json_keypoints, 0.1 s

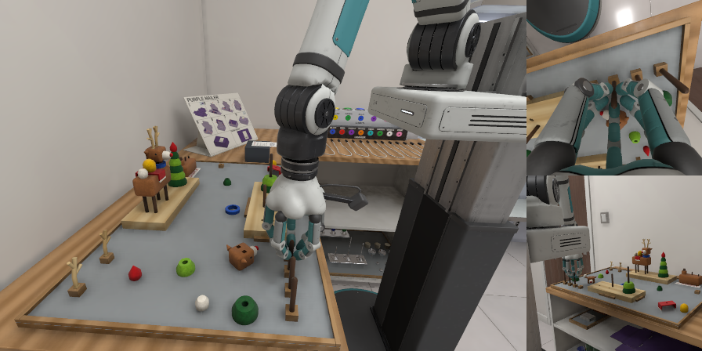R 403 305 949, 0 0 -100, 94 34 0, 18, tips 0 -17 147, 16 -5 146, 10 14 146, -10 14 146, -16 -5 147. Base. Camera 444 677 1249, 4 -92 -39, -100 -6 3
{"arm": {"points": [402.3, 305.6, 1069.2, 384.5, 298.8, 949.2, 420.7, 311.8, 949.3], "thumb": [0.0, -17.2, 146.5], "index": [16.4, -5.2, 146.2], "middle": [10.1, 13.9, 146.1], "ring": [-10.3, 14.0, 146.4], "little": [-16.3, -5.4, 146.5]}, "base": [0.0, 0.0, 0.000]}

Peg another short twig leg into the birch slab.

{"arm": {"points": [401.4, 305.1, 1060.1, 386.4, 299.6, 940.0, 417.3, 310.7, 940.2], "thumb": [0.0, -13.2, 146.5], "index": [13.4, -4.2, 146.2], "middle": [8.1, 10.9, 146.1], "ring": [-7.2, 11.0, 146.4], "little": [-12.3, -4.4, 146.5]}}
